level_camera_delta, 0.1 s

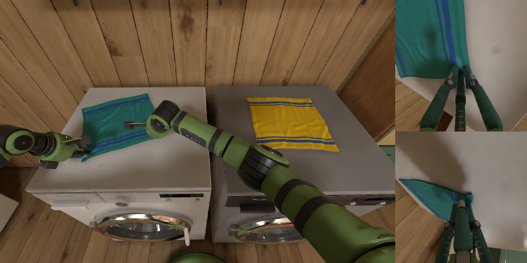R -174 537 457, -38 83 41, 57 56 -60, 16. L -399 537 367, 18 88 44, 64 24 -73, 15. Camera 556, 0 76 65, 100 0 0

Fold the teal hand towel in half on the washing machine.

R497508498499500500495 L501507501499500500494
